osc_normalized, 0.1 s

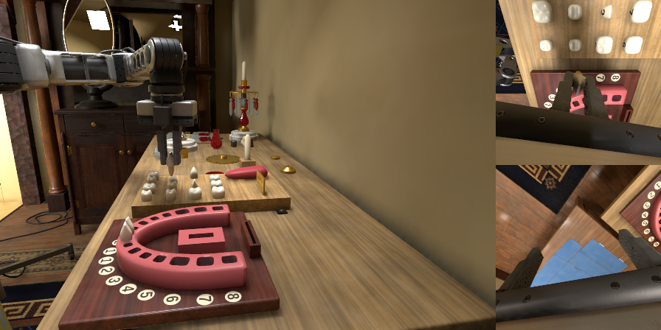R 395 -81 287, 0 0 -100, 0 100 0, 110. L 339 386 136, 0 0 -100, 91 42 0, 17. Base. Camera 779 -109 298, -44 86 -26, 89 46 1

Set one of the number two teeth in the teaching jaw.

[0.000, 0.000, 0.000, 0.000, 0.000, 0.000, -1.00, 0.045, -0.144, -0.005, -0.003, -0.002, -0.049, 1.00, 0.000, 0.000, 0.000]
